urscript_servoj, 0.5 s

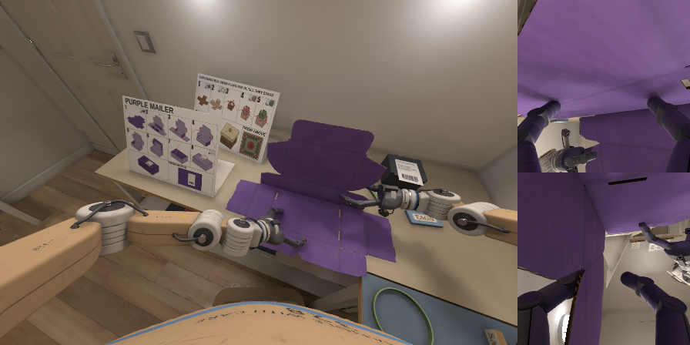R joints 59 66 -104 80 16 50 -19, 427 -285 894, 36 90 -24, -91 39 13, 39, tips 0 -29 146, 0 27 147. L joints 52 12 -97 99 -11 -43 -23, 343 -109 816, 40 -67 -63, 86 52 0, 100, tips 0 58 145, 0 -58 146. Torso joints 497. Base. Head 0 49. Camera 97 -2 1364, 66 0 -75, 0 -100 0
servoj([1.0336, 1.1471, -1.8208, 1.3999, 0.2787, 0.8707, -0.3300]) # right
rq_move(175) # right
set_thumb([0.000, -0.029, 0.146]) # right
set_index([0.000, 0.027, 0.147]) # right
servoj([0.9004, 0.2046, -1.6861, 1.7363, -0.1854, -0.7558, -0.3998]) # left
rq_move(53) # left
set_thumb([0.000, 0.058, 0.145]) # left
set_index([0.000, -0.058, 0.146]) # left
set_torso([0.497])
set_base([0.000, 0.000, 0.0000])
set_head([0.0000, 0.8508])

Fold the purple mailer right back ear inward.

servoj([0.9435, 1.1084, -1.7048, 1.2806, 0.2829, 0.9065, -0.0740]) # right
rq_move(176) # right
set_thumb([0.000, -0.028, 0.146]) # right
servoj([0.8921, 0.1957, -1.6953, 1.7061, -0.1874, -0.7491, -0.4025]) # left
rq_move(58) # left
set_thumb([0.000, 0.058, 0.146]) # left
set_index([0.000, -0.057, 0.147]) # left
